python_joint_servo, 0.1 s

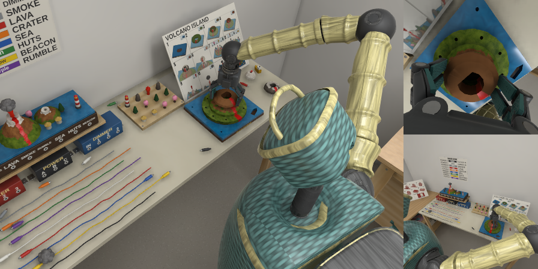R joints 131 44 35 109 113 61 94, 709 -291 88, 0 0 -100, -76 -65 0, 100. Torso joints 578. Base. Camera -184 469 1204, 52 -39 -76, -53 -85 6
arm.servo_j([2.293, 0.767, 0.610, 1.898, 1.969, 1.058, 1.648])
arm.gripper.move(0.100)
torso.move(0.578)
base.move(0.000, 0.000, 0.000)

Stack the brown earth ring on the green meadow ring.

arm.servo_j([2.285, 0.760, 0.609, 1.894, 1.973, 1.062, 1.647])
arm.gripper.move(0.094)
